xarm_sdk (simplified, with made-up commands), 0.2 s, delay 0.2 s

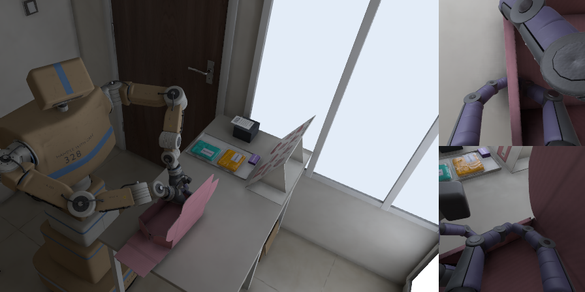R 557 145 92, 41 68 -61, 86 -52 -1, 0, tips 0 -6 145, 0 6 146. L 491 158 19, 36 -12 -93, -11 -99 8, 5, tips 0 11 144, 0 -11 145. Base. Camera 1019 -741 1297, -29 69 -66, 88 47 10
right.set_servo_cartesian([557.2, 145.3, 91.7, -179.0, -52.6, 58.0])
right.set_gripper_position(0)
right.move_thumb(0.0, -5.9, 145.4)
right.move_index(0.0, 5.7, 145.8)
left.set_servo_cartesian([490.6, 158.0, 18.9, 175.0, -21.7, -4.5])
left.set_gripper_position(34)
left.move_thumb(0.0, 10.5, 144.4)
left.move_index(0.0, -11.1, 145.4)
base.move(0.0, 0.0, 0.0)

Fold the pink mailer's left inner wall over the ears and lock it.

right.set_servo_cartesian([554.4, 142.6, 87.6, -179.9, -49.8, 58.7])
right.move_thumb(0.0, 1.1, 142.3)
right.move_index(0.0, -4.1, 141.0)
left.set_servo_cartesian([491.2, 158.3, 18.2, 175.0, -21.8, -4.4])
left.set_gripper_position(0)
left.move_thumb(0.0, 5.9, 142.7)
left.move_index(0.0, -4.8, 143.7)
